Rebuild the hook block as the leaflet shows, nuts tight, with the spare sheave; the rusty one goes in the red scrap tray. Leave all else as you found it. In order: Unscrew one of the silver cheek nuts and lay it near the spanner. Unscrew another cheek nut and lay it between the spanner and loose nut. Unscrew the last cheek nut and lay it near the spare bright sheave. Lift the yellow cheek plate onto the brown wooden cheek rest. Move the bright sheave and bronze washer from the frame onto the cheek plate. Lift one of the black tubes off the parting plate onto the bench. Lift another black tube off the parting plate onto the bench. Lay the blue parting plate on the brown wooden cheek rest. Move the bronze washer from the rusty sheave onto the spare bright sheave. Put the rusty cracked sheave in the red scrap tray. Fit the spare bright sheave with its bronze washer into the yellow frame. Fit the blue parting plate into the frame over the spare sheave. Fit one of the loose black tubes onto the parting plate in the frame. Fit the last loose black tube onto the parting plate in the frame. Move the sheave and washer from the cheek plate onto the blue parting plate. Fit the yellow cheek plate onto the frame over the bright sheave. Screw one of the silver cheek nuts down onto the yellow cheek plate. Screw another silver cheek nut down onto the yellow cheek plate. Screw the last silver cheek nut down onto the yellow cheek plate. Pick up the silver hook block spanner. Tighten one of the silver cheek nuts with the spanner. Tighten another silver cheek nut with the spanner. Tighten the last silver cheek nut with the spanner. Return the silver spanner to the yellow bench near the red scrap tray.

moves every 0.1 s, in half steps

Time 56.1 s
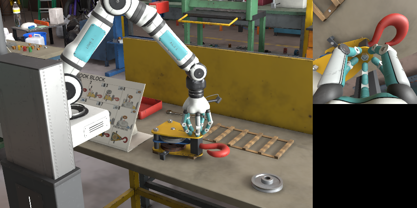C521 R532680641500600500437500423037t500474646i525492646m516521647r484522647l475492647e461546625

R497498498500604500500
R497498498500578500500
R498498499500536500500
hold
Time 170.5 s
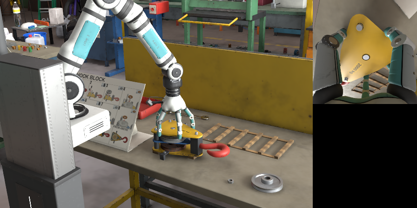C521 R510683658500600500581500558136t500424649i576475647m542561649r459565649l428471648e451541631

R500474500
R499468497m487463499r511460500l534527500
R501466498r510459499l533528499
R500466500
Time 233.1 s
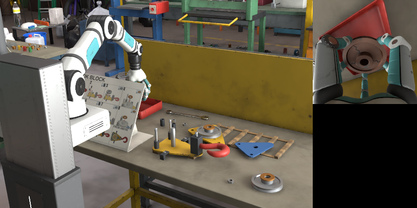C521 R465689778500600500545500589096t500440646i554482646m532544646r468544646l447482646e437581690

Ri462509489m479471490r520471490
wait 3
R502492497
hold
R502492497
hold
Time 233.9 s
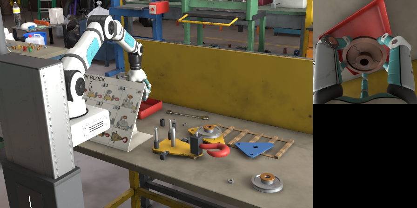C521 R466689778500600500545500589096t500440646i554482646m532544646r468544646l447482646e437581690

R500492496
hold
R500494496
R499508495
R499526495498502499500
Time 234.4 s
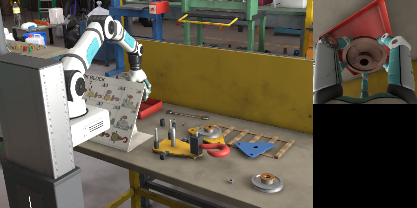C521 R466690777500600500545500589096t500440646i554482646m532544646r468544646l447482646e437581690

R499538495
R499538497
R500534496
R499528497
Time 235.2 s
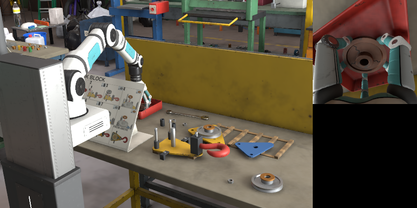C521 R466705777500600499546501589096t500440646i554482646m532544646r468544646l447482646e438590693

hold
hold
R500498496t500518498i471506494m484478494r515477494l528508494
Rt500506500i490502499m494492499r505492499l510503499
Rt500499500i500500501m500500501r500500501l500500501
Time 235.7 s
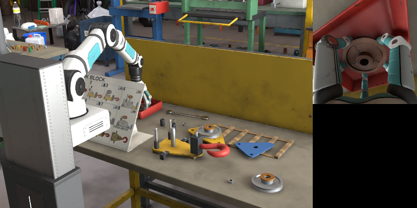C521 R466705777500600500546500589098t500439647i555481646m533544646r468544646l446481646e438590693

R499496497m500501500r500501500
Ri499500500l500501500
Rt500499500i499500500m500500499r500500499l500500499
Rt500498500i502499500m501501500r499501500l499499500
Rt500494500i506498500m505506500r495506500l493498500
Rt500492500i509497499m507510500r493510500l490497500
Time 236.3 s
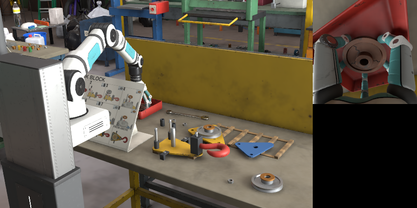C521 R465704777500600499546500589109t500434646i560480647m536549646r464549647l441480647e438590693

Rt500495500i507498499m506508500l492498499
Rt500499500i503499500m502504500r497504500l497499500
Rt500502500r500501500
Rl501501500
hold
Rr500499500
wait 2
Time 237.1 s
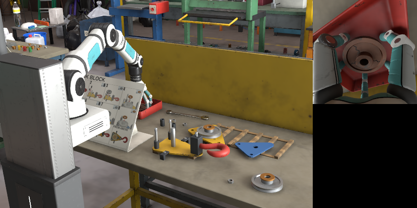C521 R465705777500600499546500589120t500432646i564479647m540555646r460555646l436479646e438590693

R500476496t500496500i503499500m502502500r498503500l496499500
R500456496i504499500m502503500l495498500
R501442498t500496500m502503500r498503500
R501440498l498499500
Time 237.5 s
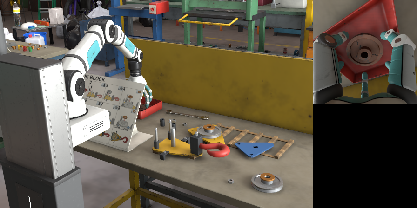C521 R465696777500600500546500589127t500428646i568478647m542558647r458557646l432478647e437585692

R503438495500502500500
R511440486
R534446462500506500500
R558454439500510500500
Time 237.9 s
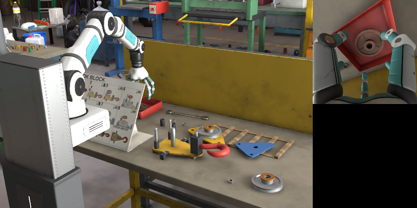C521 R470684772500600500549500587127t500428646i568478647m542558647r458558646l432478647e438576687

R577464418500514500500
R587472405500516500500
R591478398500516500500
R590482396500516500500
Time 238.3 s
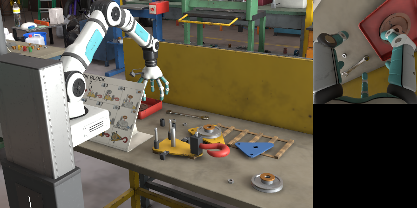C521 R489679752500600501559499581127t500428646i568478647m542558647r458558646l432478647e445565676

R589486395500516500500
R589490395498516499500
R588492392498516499500
R586494391498516499500
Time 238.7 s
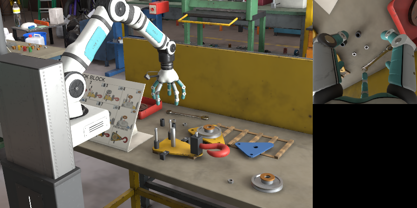C521 R508677729500600501568499573127t500428646i568478647m542558647r458558646l432478647e452558665

R585494390500518500500
R580498390499518502500
R578498388498516499500
R580500387498516499500
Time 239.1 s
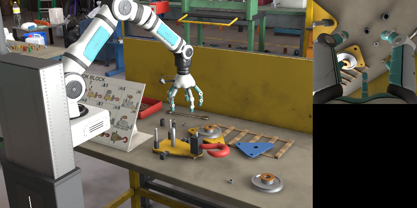C521 R525677705500600500577500564127t500428646i568478647m542558647r458558646l432478647e459556654

R578500386498516499500
R576500385500516500500
R573502385500518500500
R572504384498518499500
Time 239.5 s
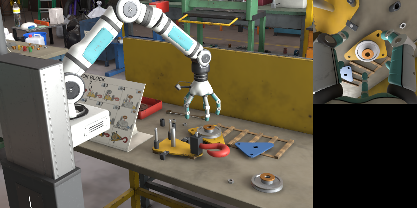C521 R540677684500600501583500555127t500428646i568478647m542558647r458558646l432478647e467556644

R571504382498516499500
R569504381498516499500
R566504381498516499500
R564506382498516499500
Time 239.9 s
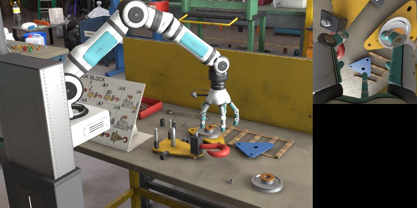C521 R557679655499600500590501543127t500428646i568478647m542558647r458558646l432478647e475559633

R563508379499518497500
R561510378501518498500
R559510379500516500500
R557510378498516499500
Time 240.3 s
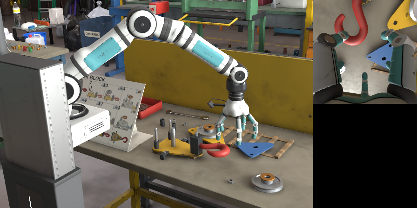C521 R570681629499600501595500532127t500428646i568478647m542558647r458558646l432478647e482565622

R555512377498516499500
R553512376498516499500
R552516375498516499500
R550518378499516497500
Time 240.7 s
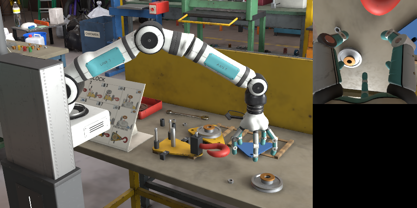C521 R582685602499600500598501520127t500428646i568478647m542558647r458558646l432478647e490577610

R543522389499516497500
R537522403498514499500
R525524431498508499500
R513522459499504497500
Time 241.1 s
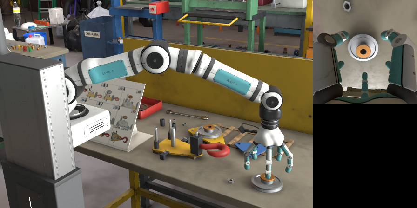C521 R590690584500600500599500512127t500428646i568478647m542558647r458558646l432478647e495591600

R503512483
hold
R497496501500500500500
hold
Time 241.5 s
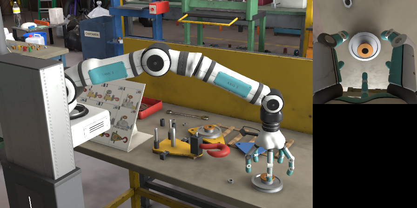C521 R590691583500600500599500511127t500428646i568478647m542558647r458558646l432478647e496593599

R498498499
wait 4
R497498501
R496498502
hold
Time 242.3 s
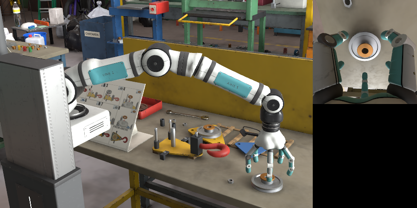C521 R590692583500600500599500511127t500428646i568478647m542558647r458558646l432478647e496593599

R495496501
hold
hold
R497520501
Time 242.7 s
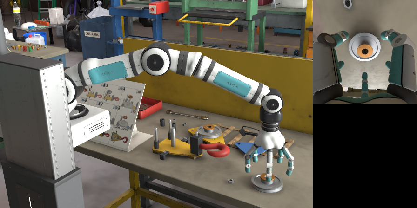C521 R590691583500600500599500511127t500428646i568478647m542558647r458558646l432478647e495593599

R496542500
R496552500
R497544501
R497536501
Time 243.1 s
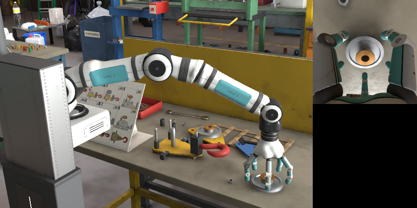C521 R589701583500600500599500511127t500428646i568478647m542558647r458558646l432478647e497599599

R498524499
R497514498
hold
hold
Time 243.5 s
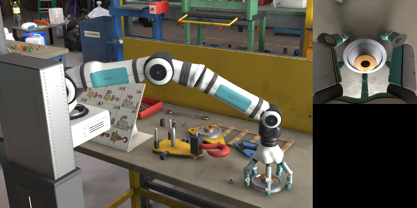C521 R589705583500600500599500511127t500428646i568478647m542558647r458558646l432478647e497601599

R497496501
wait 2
Rt500505500i497501500m498497500r502497500l503501500
Rt500509500i494502500m496494500r504494500l507502500
Rt500511500i491503500m494492500r506492500l510503500
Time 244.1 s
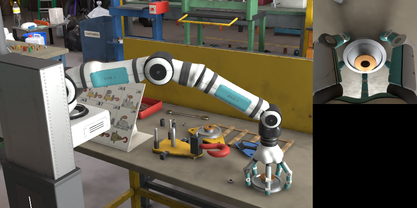C521 R589705583500600500599500511117t500434647i564479647m539554646r460554646l436479647e497601599

Rt500509500i490504500m493491500r507491500l511504500
Rt500506500i489504500m493490500r507491500l511504500
Rt500504500i496502500m497496500r503496500l505502500
Rt500492500i495501500m501500500r500501500l499500500
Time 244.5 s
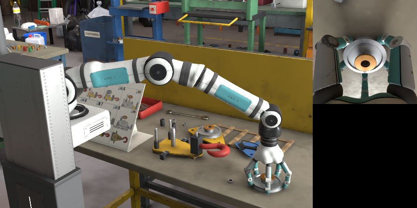C521 R590705583500600500599500511103t500440647i556482647m535548647r465549647l443481647e497601599

Rt500499500i492502499m495493499r505493499l508503499
Rt500511499i477507496m485480496r515480496l524508496
Rt500525496i465512490m477469490r523468490l537512490
Rt500524496i463513488m476468489r524468489l539514489
